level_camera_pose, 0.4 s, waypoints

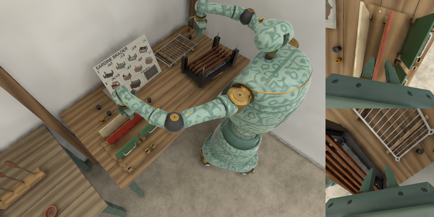R 221 919 1175, -1 100 -1, -27 1 96, 28. L -225 962 543, 0 100 1, 72 0 -69, 28. Base. Camera 1912, -3 85 52, 100 4 0
R555730544499600499473501596028 L444741386500600501572500431028 B500500500

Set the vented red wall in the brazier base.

R555730544499600499473501596029 L439753380500600500572500431028
